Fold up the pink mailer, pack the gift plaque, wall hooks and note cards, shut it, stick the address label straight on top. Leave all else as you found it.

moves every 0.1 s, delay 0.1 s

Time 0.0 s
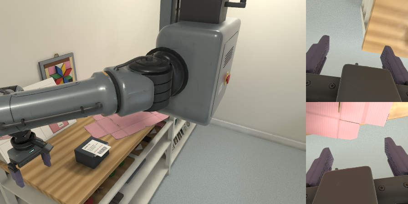C528 R522637561500600500547500588094e588537547 L403648382500600500547500588094e425550319

hold
R500498500 L500498500
R500493500e500493500 L500493500e500493500
R500486500e500486500 L500486500e500485500
R500480500e500481500 L500480500e500481500
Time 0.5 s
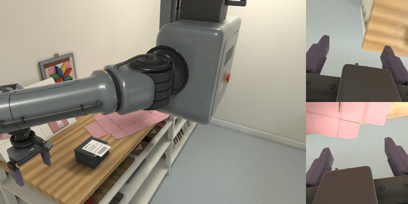C528 R522634561500600500547500588094e588536547 L403645382500600500547500588094e426549319

R500476500e500477500 L500476500e501479500
R500475500e501476499 L500475500e500477500
R500479500e501481499 L500479500e500481500
R500484500e501485500 L500484500e500485500
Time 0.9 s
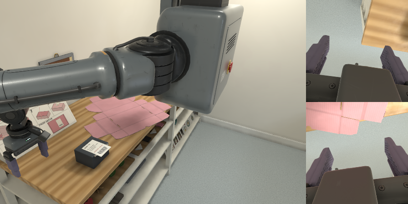C528 R522623561500600500547500588094e588524547 L403634382500600500547500588094e426538319

R501484500e500483500 L500484500e500483501
R500483500e500482500 L500483500e500482501
R500483500e500483500 L500483500e500483500
R500483500e500483500 L500483500e500483500
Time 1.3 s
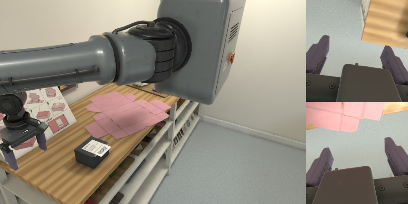C528 R522615561500600500547500588094e588517547 L403626382500600500547500588094e426530319

R500483500e500484500 L500483500e500484500
R500484500e500484500 L500484500e500484500
R500484500e500484500 L500485500e500483500
R500485500e500484500 L500485500e500484501
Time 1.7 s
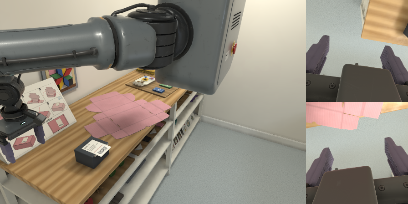C528 R522608561500600500547500588094e588510547 L403619382500600500547500588094e426523319

R500485500e500484500 L500484500e500484500
R500486500e500485500 L500486500e500486501
R500490500e499488501 L500490500e500487501
Re499493501 Le501492501
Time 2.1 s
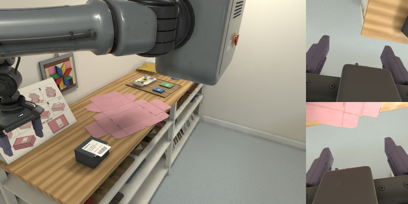C528 R522602561500600500547500588094e588503547 L403613382500600500547500588094e426516319

hold
hold
hold
hold
hold
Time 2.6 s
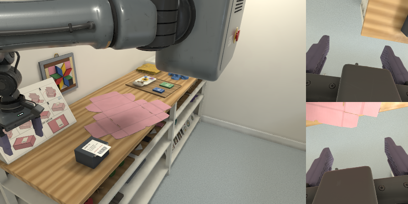C528 R522602561500600500547500588094e588503547 L403613382500600500547500588094e426516319

R499500500
R497502500500499502500
R494505501501498503500
R490508501502497504500e505513500
R487510500502496506500e506517499
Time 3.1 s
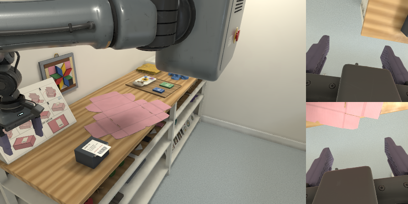C528 R521603561497600501545501589094e588504547 L403613382500600500547500588094e425516319

R484511500503496507500e506521499
R481513501504496508500e506525498
R479514501504495509500e507529497
R476514501505495509500e505532496
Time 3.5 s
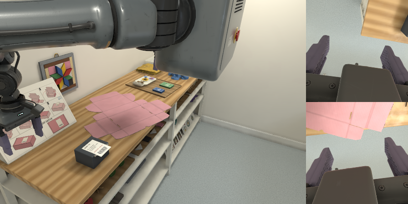C528 R513609561485599505539502592094e591517546 L403613382500600500547500588094e425515319

R474515500506496510500e505534494
R472514500507497511500e506537491
R473514501508498510500e505539489
R473514501508499510500e503543486
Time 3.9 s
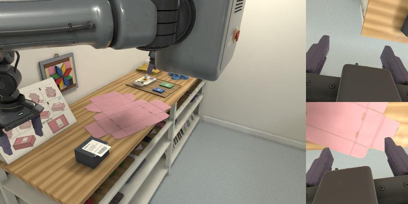C528 R501616560470595512533499594094e594534542 L403613383500600500547500588094e425516319

R473513500509499509500e502544483
R475513499509501508500e499545480
R477512499509503506500e497546477
R479511498508504505500e494546474
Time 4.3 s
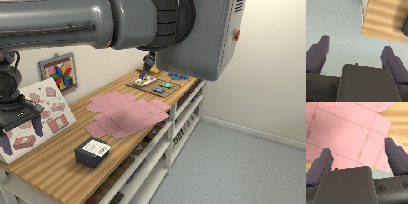C528 R490621560458588523534491594094e593554534 L403613382500600500547500588094e425516319

R481511496507504503500e492545471
R485513494506505501500e490543469
R488514491505507500500e488541466
R490514488504507498500e485539464
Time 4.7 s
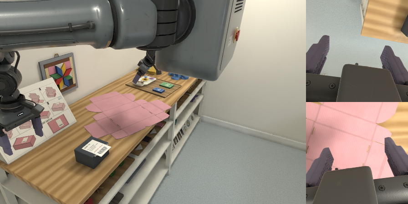C528 R482627558457583535541484590094e589573520 L403613382500600500547500588094e425516319

R492514485502507496500e482535462
R495515482499507495500e480532462
R496515478497506493500e479528462
R497515474496505492500e477524462
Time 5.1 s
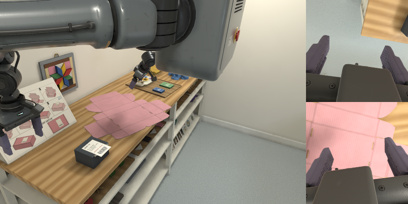C528 R480633551465585540548480585094e583585507 L403613382500600500547500588094e425516319

R498514470494505492500e478520462
R499514468492504492500e478517463
R498512466491503492500e477514465
R498510464491501492500e478511467
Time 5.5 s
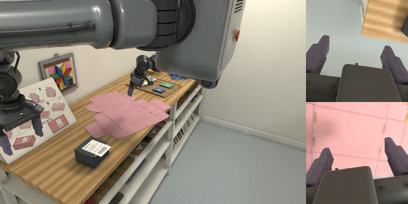C528 R480639539479592534552481584094e574594489 L403613382500600500547500588094e425516319

R498508464490500492500e479508469
R498505465490500493500
R497504466490499494500
R498503469490499495500
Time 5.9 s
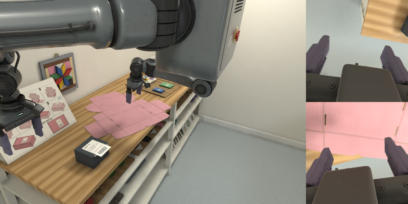C528 R479643520492598518550489586094e563598472 L403613382500600500547500588094e425516319

R498502472491499495500e485501479
R498500475492498496500e489500484
R498499480493498497500
R498500485495499498500
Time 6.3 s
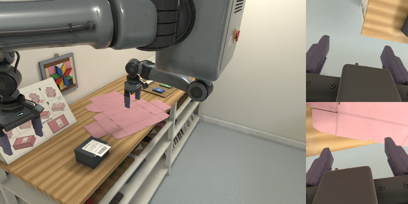C528 R479644509498600504547497588094e558598463 L403613382500600500547500588094e425516319

R499500490497500499500
R500499495498500499500
R500500498
hold
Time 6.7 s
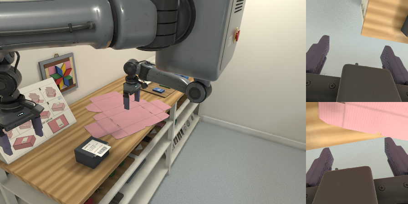C528 R479643505500600500547500588094e556598461 L403613382500600500547500588094e425516319

R500500500
hold
hold
L500500502500501500500
L499501506501503501500
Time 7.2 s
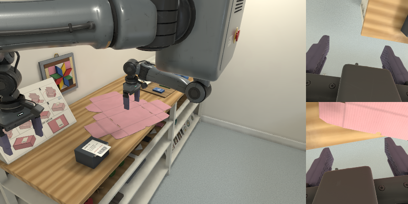C528 R479643505500600500547500588094e556598461 L403613383500600500547500588094e426516319

L499503510502506503500
L499504515502509504500e498507505
L498504520502512504500e497512508
L498505526503515505500e497514509
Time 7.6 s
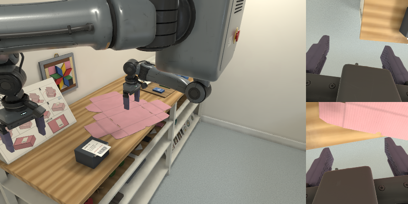C528 R479644505500600500547500588094e556598461 L402615389495600503559500581094e424519322

L499506530504517507500e497514510
L500506535505518508500e497516512
L501505539505519509500e498521512
L503505543506520510500e499523514
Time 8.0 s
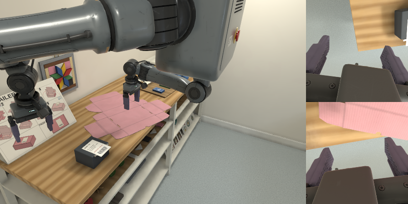C528 R479643505500600500547500588094e556598461 L401617404485598512578504562094e423526327

L506505545506521511500e501527514
L507502547506521512500e503530514
L508501547506520513500e505532514
L508500545506518513500e508534513
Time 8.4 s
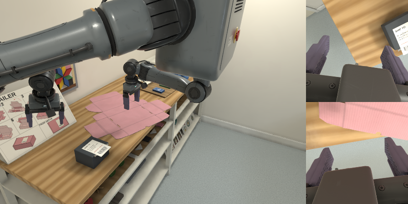C528 R479643505500600500547500588094e556598461 L403618425474593526592516535094e423539334

L509498542505516513500e511537512
L508496538504514514500e515539512
L507496533502512514500e518540510
L504497525500509514500e522540508
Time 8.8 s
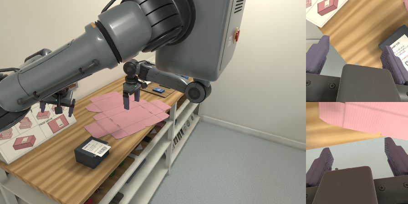C528 R479643505500600500547500588094e556598461 L406617442463585537593534515094e429556340

L501498516499506513500e527540506
L500501507496503511500e531540504
L498504498493501509500e534539504
L497505492493497507500e536536503
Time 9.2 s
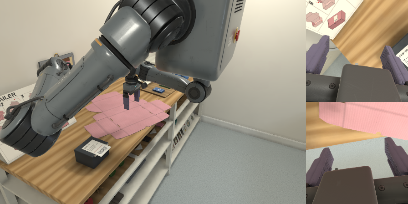C528 R479643505500600500547500588094e556598461 L406618446451580534587550507094e443574343

L496503490496491502500e540534505
L496500491500485497500e543532511
L496499490504479492500e543529515
L497502485507475489500e543525516
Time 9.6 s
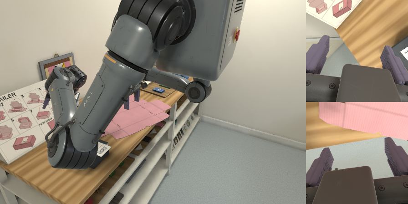C528 R479643505500600500547500588094e556598461 L404619442449582524586548520094e457585347

L500508478506473487500e543520515
L504515471504474485500e542516514
L508520467502475484500e540512512
L513524464500477484500e538509510
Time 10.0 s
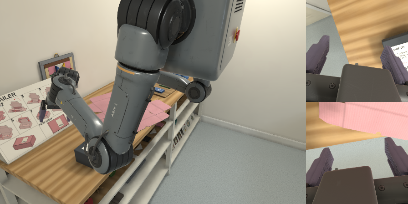C528 R479643505500600500547500588094e556598461 L406625428463592511577524560094e482596357

L518526464500479484500
L520525466499481485500
L522523468498483486500
L522520472498486487500
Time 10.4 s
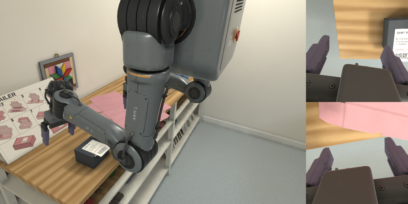C528 R479643505500600500547500588094e556598461 L415635415482598503562509578094e493598361

L521518476499488489500
L518514482499491491500
L514510487499494493500
L508506492499496496500
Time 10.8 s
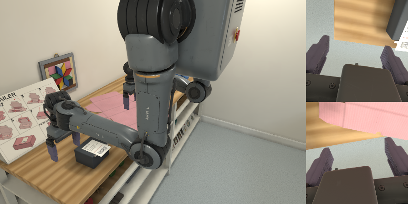C528 R479644505500600500547500588094e556598461 L424642405498600501549501587094e503598364

L503502496
hold
hold
hold
B503497496
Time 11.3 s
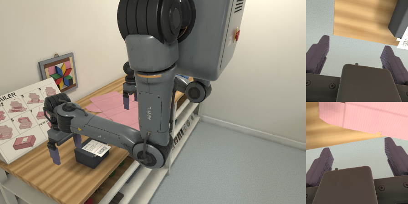C528 R479643505500600500547500588094e556598461 L425643404500600500547500588094e505598364

B510490488
B519481478
B527472469
B533465460
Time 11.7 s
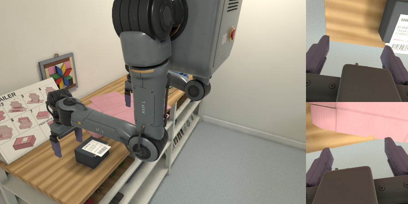C528 R482644518500600500552500585094e556598470 L422643421500600500552500585094e499598377

B538460454
B542457450
B543455448
B542455449
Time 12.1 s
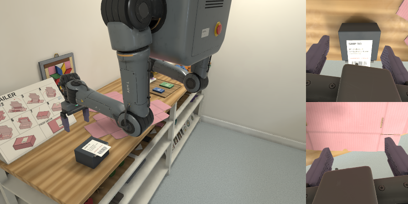C528 R491643547500600500563500578094e558598486 L419643458500600500563500578094e491598400

B540457451
B536462456
B530468463
B523475472
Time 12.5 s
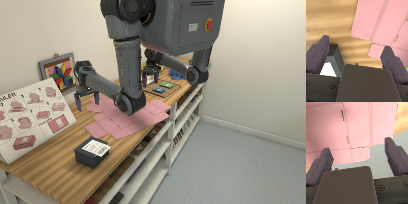C528 R507643579500600500574500567094e565598511 L422643503500600500574500567094e483598438

B516484481
B507493491
hold
hold
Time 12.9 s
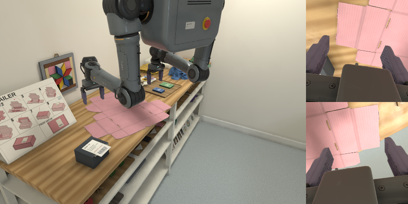C528 R511643586500600500577500564094e567598516 L424643513500600500577500564094e483598446

hold
hold
hold
R497508504500500500460 L497508504500500500460
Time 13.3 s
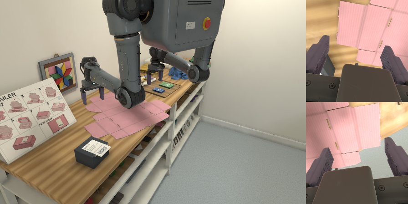C528 R511643585500600500577500564094e567598516 L424643512500600500577500564094e483598445

R494517509500500500460 L494517509500500500460
R491527514500500500460 L491526515500500500460
R490534517 L489534518
R488536520500500501460 L487537520
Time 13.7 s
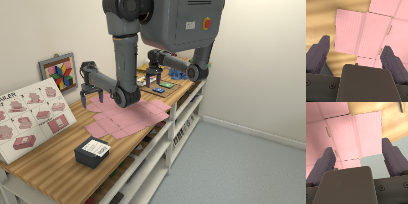C528 R508655591501600500577500564070e566598524 L420655518500600499577500564078e475598448

R488537520500500501460 L487536520501500500460
R488537519501500501460 L488536520501500500460
R488537518501500500460 L489537519501501500460
R491538515 L490539515501500501465
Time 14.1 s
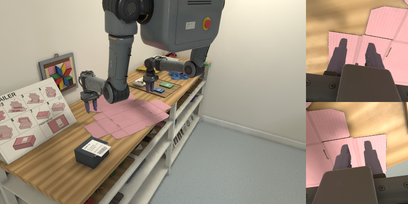C528 R502672599501600500577500564013e563597537 L414671526501600499577500564021e463596454

R493538511500501501500 L492538512
R496531505 L497531506
R497522501 L499522503
R499515499 L501516501
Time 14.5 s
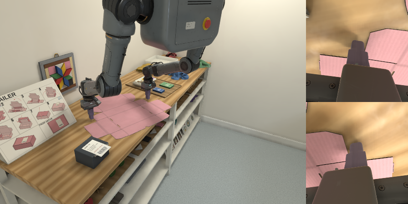C528 R500685602500600500577500563000e558594544 L412685530500600500577500564000e457594460

R500511499 L501511501
R500500500500500500500 L500500500500500500510
L499502500500500500505
hold
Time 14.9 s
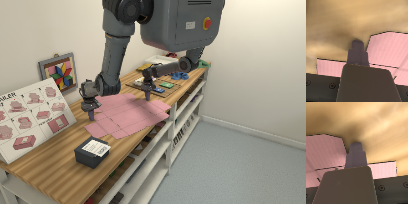C528 R500687602500600499577500563000e558594545 L412687530500600500577500564000e456594460

L500500500
hold
hold
hold
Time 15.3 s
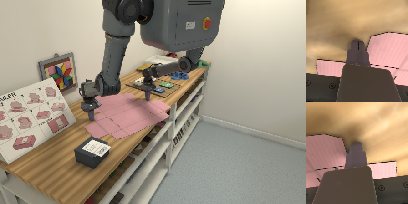C528 R500687602500600499577500563000e558594545 L412687530500600500577500564000e456594460

L501500500
R496501497 L504501502
R493502494501499500500 L508503503
R492502493 L509503504
R496501495 L509502504500501499500
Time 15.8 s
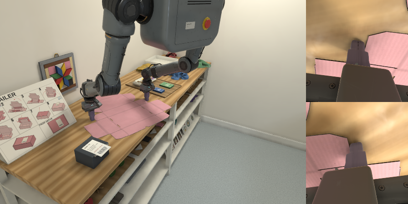C528 R498687601500600501577499564000e558594544 L413687530499600500577501564000e457594460

R498498497 L508499503
R499494497 L506495502
R497490497 L504490503
R494487496 L504487504
